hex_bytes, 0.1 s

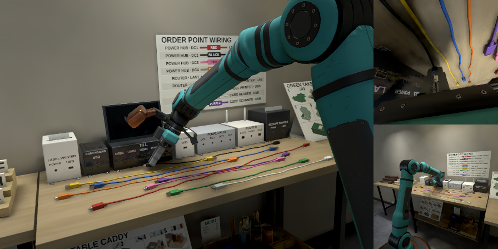R -129 301 926, -56 82 -12, 21 0 -98, 12. Camera 330, -1 19 98, 100 5 0

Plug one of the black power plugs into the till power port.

7D681977C8857F98A1FFF
